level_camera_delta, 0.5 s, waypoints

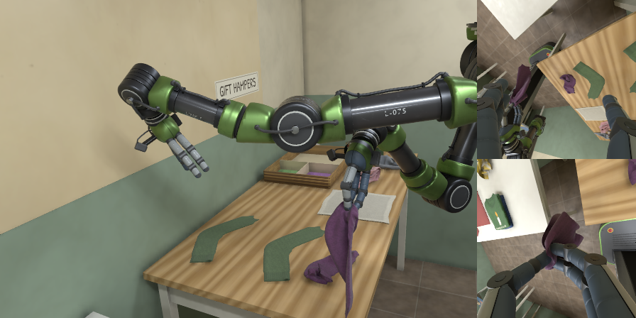R 229 382 808, -28 89 -36, 55 46 70, 0, tips 0 -15 142, 12 0 144, -12 -1 146. L -138 283 886, 48 88 -1, -36 21 91, 126, tips 0 75 145, 12 -74 146, -12 -74 146. Base. Camera 1500, -2 29 96, 100 8 0

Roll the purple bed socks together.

R500500500500500500500t500518492i500486492m500483490 L500500500t500500500i500500500 B500500500
